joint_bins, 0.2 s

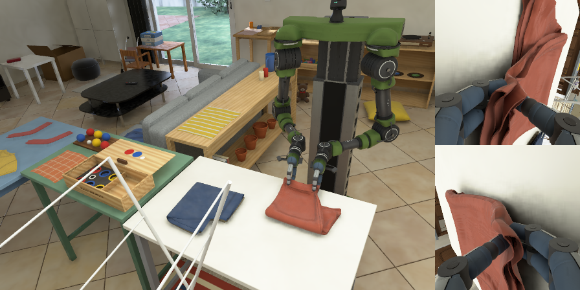R joints -38 -23 114 -86 -29 -94, 472 -46 821, 74 12 -67, -66 -10 -75, 0, tips 0 -5 145, 12 10 148, -12 11 147. L joints -44 -22 110 -94 -51 -86, 468 80 820, 79 9 -61, 61 7 79, 0, tips 0 8 143, 12 -9 145, -12 -9 145. Torso joints 569. Base. Camera 1696 424 1852, -69 -50 -52, -53 84 -9

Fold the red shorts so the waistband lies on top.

128 128 128 131 128 125 0 128 128 128 128 128 128 128 128 128 127 128 128 128 127 128 1 128 128 128 128 128 128 128 128 128 128 128 128 128
